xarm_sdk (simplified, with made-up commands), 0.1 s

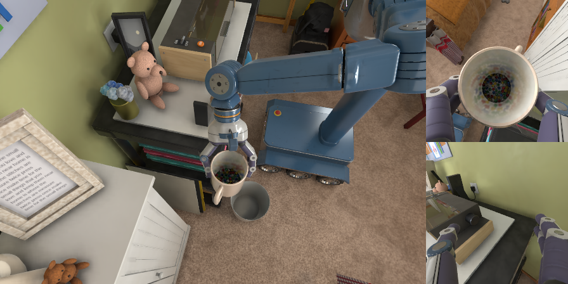R 651 -236 1120, 73 61 -31, 63 -77 -6, 126, tips 0 -75 146, 12 74 147, -12 74 147. L 435 659 1048, -17 54 -82, 95 31 0, 82, tips 0 51 146, 12 -48 146, -12 -48 146. Camera 416 863 1628, 12 -42 -90, -97 -24 -2
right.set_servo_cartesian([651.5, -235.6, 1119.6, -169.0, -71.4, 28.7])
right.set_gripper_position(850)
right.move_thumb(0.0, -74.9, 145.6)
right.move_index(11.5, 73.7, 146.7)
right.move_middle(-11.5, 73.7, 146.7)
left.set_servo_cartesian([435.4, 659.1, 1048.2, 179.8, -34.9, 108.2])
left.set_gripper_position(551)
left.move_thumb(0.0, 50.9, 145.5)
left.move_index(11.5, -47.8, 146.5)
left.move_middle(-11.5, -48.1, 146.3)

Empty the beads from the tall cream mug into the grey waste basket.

right.set_servo_cartesian([654.4, -236.1, 1119.4, -169.0, -71.5, 29.4])
right.move_index(11.5, 73.6, 146.8)
right.move_middle(-11.5, 73.6, 146.8)
left.set_servo_cartesian([404.3, 644.2, 1014.3, 180.5, -35.6, 116.6])
left.set_gripper_position(453)
left.move_thumb(0.0, 17.3, 140.7)
left.move_index(11.5, -20.8, 143.5)
left.move_middle(-11.5, -20.2, 143.3)
